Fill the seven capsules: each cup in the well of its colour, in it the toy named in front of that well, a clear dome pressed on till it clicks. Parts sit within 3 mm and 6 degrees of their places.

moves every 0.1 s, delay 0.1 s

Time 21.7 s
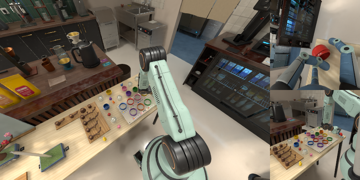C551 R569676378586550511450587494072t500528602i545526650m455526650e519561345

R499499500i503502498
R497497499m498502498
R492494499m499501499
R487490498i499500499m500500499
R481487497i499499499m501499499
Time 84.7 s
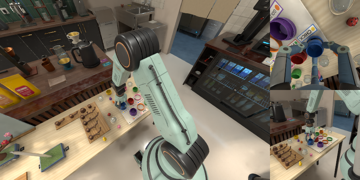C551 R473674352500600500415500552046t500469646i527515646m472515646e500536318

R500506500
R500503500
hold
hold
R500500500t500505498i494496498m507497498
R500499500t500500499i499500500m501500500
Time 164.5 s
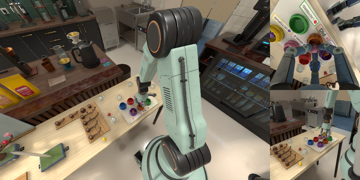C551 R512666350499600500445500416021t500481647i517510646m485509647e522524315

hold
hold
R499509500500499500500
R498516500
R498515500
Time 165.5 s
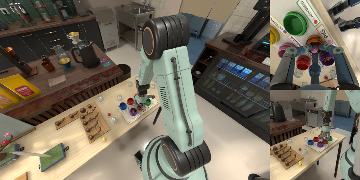C551 R511673351500600500446500416021t500481647i517510646m485508647e519529321

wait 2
Rt500502499i499499499m501499499
Rt500501500i500500501m501500500
Rt500498500i502501500m498501500
Rt500496500i504502500m496502500
Rt500496500
hold
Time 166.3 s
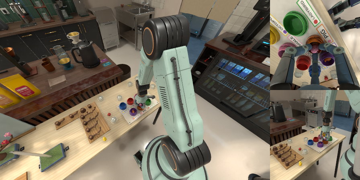C551 R511673351500600500446500416023t500480646i518510646m484509646e519529321

Rt500496501i503502501
Rt500495501m497502501
Ri504503502m496502502
Rt500494502
Ri505504502m495503502
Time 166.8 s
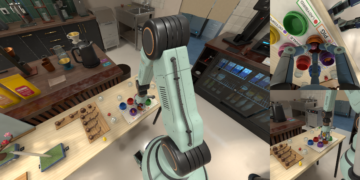C551 R511673351500600500446500416024t500480646i519510645m484509646e519529321

R500500500t500494502m495503502
R500499500t500494502i505504502
R500498500t500494502i505504502
R500494500i502502501m496503502
R500489500t500499500i496498499m498502501
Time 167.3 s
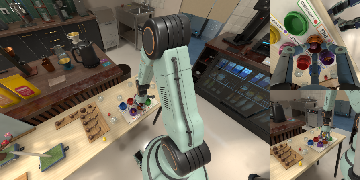C551 R511672350500600500446500416036t500473648i524514647m479512648e520528320

R500484500t500503499m500501499
R501483499t500504499m501499499
R500487500m501499499
R500494500i500499500
hold
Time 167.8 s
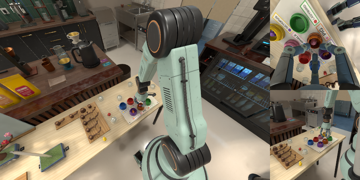C551 R511665351500600500446500416030t500477647i519512646m479512647e521524315

Rm501500500
hold
R500501500500499500500t500506500i496498501m505497500
R500503501
R499505501500498500500t500506500i496498500m505497500
R499505501500498500500t500506500i495497500m505497500
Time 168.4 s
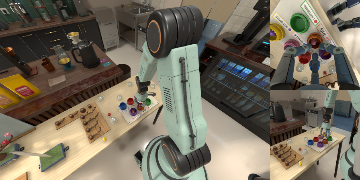C551 R511665351500600500447500415023t500481647i518510647m483510647e521524315

R499505501500498500500t500506500i495497500m505497500
R500505501500498500500t500506500i495497500m506497500
R500505501500498500500t500506499i495497499m506497499
R499505501500498500500t500506499i495497499m506497499
R499505501t500505500i495497500m505497500
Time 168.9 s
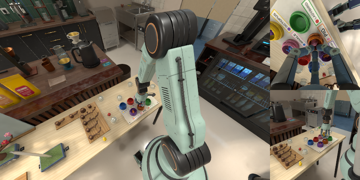C551 R511668351500600500450500413006t500490647i511506647m490506647e521526317

R499505501500498500500t500504500i496498500m504497500
R499505501i495497500
R499505501500498500500t500504498i496497498m505496497
R500507501t500506497i494496496m507495496
R500510500
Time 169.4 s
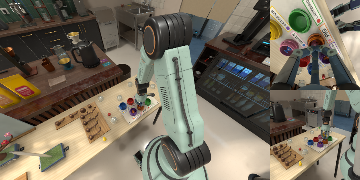C551 R510671352500600500453500412000t500493648i507504648m493504648e520528320

R500511500
R500508500
R500504500
Rt500508496i491495495m509494494
R500504499500498500500
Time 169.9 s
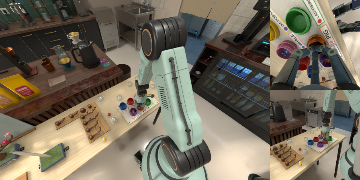C551 R510675352500600500453500412000t500493647i508504647m494504648e519531322

R501504498500495500500
R502504497500494500500
R503503496500493500500
R503503497500494500500
hold
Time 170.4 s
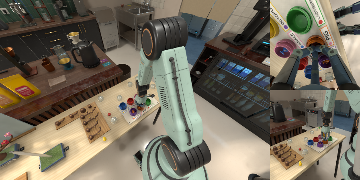C551 R511675351500600500461500408000t500493647i507504647m494504647e519530322

R501501499
R500498499
R500491500
R500483500
R500481500t500509496i490494495m511493494
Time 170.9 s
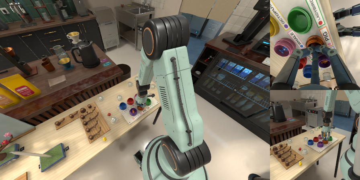C551 R511673351500600500463500407000t500494647i507504647m494504647e520529320

R500484500t500509495i489493494m512492493
R500489500t500510495i488493493m513492492
R500493500t500511494i487492492m514491491
R500495500t500512494i486492491m515490490
Rt500510495i489493493m512492492
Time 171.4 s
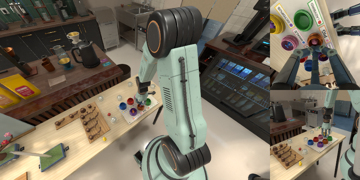C551 R511665351500600500463500407000t500494647i506504647m494504647e522524315

Rt500504498i495497497m506496497
hold
Ri495498497m505497496
R498497500t500501498i498499498m503498497
R495491498500501500500t500488500i508505500m492505500
R486488494500502500500t500475500i520511500m480512500
R475490489500503500500t500473500i523513500m476513500
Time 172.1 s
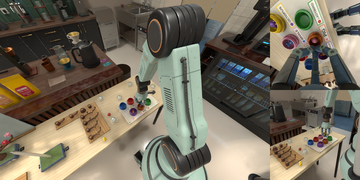C551 R510663350500600500463500407002t500491647i508505647m493505647e522523313

R465494484500503500500
R457496478499504500500
R455498474499505500500
R455500471500505501500i501500500m499500500
R456500469500505501500
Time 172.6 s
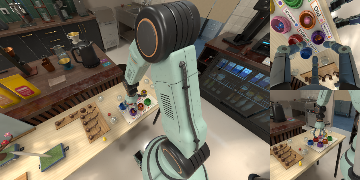C551 R491660341501600500456500410055t500465647i530518647m469518647e514521306

R458500467500505501500t500501500
R459500465499505501500
R460501462499505501500
R463501461499505501500
R465500459499505501500
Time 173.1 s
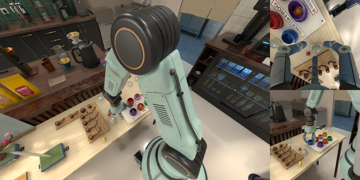C551 R468660322500600501448501414054t500465647i531518647m469518647e503521298

R467501457500505501500
R469502456500505500500
R472505457499504500500
R475509459499504501500
R482514466499504501500
